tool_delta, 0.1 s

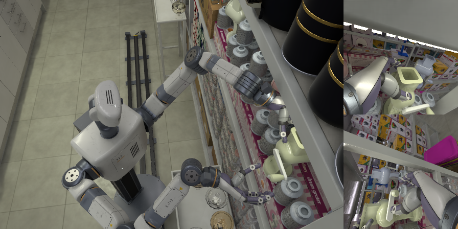R 246 791 275, 94 -11 33, 35 43 -84, 78, tips 15 0 124, 21 93 126, 4 93 125, -13 93 122, -28 94 107. L 365 718 395, 27 55 -79, -96 15 -22, 85, tips 15 3 124, 24 -97 126, 7 -97 125, -10 -41 61, -22 -40 56. Base. Camera 1085, -4 83 56, 100 5 0

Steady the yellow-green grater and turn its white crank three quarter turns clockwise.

R500493471500500500499t500500500i500500500m500500500r500499500l500500500 L498506468501500500501t500500500i500499500m500499500r500500502l501500502 B500500500
